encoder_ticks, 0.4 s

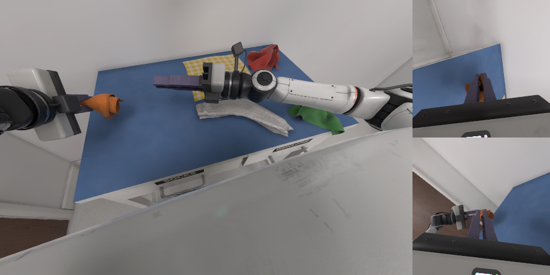R joints 54 58 -68 121 140 -7 167, 476 -9 901, 41 91 -1, 49 -23 -84, 8. L joints 98 60 -98 131 46 -67 -16, 529 193 841, 75 -11 -66, 65 -10 75, 10. Torso joints 182. Base. Head -19 58. Camera 135 -22 1137, 50 -17 -85, -32 -95 0
2658,2702,1277,3423,3636,1967,3944,8,3165,2728,930,3543,2568,1282,1868,10,182,0,0,2048,1835,2709

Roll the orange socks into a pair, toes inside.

2658,2702,1277,3423,3636,1968,3944,9,3126,2741,914,3565,2498,1288,1902,8,182,0,0,2048,1835,2709
